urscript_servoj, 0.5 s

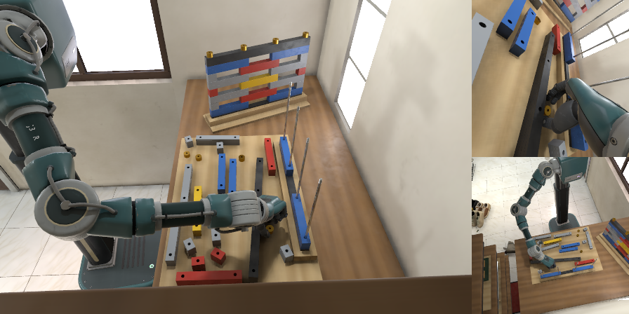R joints 28 54 -40 71 91 -44 -73, 571 -355 30, 23 -14 -96, 53 85 0, 33, tips 15 22 124, 24 71 126, 6 70 125, -10 40 62, -22 40 57. Torso joints 770. Base. Camera 417 -797 743, 11 71 -70, 99 -17 -2
servoj([0.4974, 0.9461, -0.6967, 1.2458, 1.5905, -0.7706, -1.2787])
rq_move(166)
set_thumb([0.015, 0.022, 0.124])
set_index([0.024, 0.071, 0.126])
set_middle([0.006, 0.070, 0.125])
set_ring([-0.010, 0.040, 0.062])
set_little([-0.022, 0.040, 0.057])
set_torso([0.770])
set_base([0.000, 0.000, 0.0000])

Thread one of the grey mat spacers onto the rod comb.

servoj([0.5196, 0.9663, -0.7019, 1.2981, 1.5597, -0.7899, -1.2090])
rq_move(168)
set_thumb([0.014, 0.023, 0.124])
set_ring([-0.010, 0.040, 0.066])
set_little([-0.021, 0.039, 0.060])
set_base([0.000, 0.000, -0.0001])
